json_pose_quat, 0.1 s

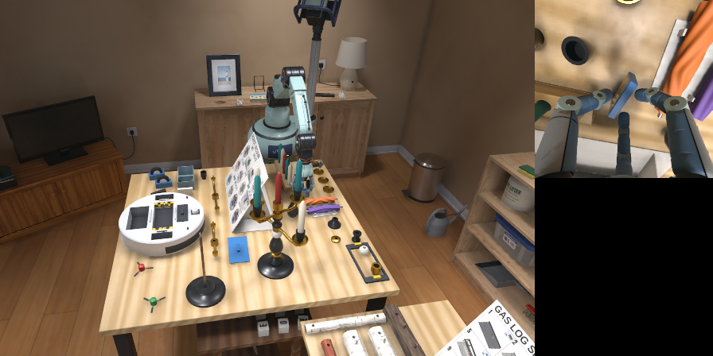R 588 -6 46, -1 -1 -100, 96 -29 -1, 38, tips 0 -27 147, 23 13 147, -23 14 147. Base. Camera 2068 -479 1080, -83 17 -53, 19 98 2
{"arm": {"position": [0.588, -0.006, 0.046], "rotation": [0.001, -0.802, -0.598, 0.006], "gripper": 0.038, "thumb": [0.000, -0.027, 0.147], "index": [0.023, 0.013, 0.147], "middle": [-0.023, 0.014, 0.147]}, "base": [0.000, 0.000, 0.000]}

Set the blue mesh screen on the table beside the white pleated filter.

{"arm": {"position": [0.588, -0.006, 0.047], "rotation": [0.000, -0.802, -0.598, 0.006], "gripper": 0.035, "thumb": [0.000, -0.023, 0.147], "index": [0.021, 0.012, 0.147], "middle": [-0.021, 0.012, 0.147]}}
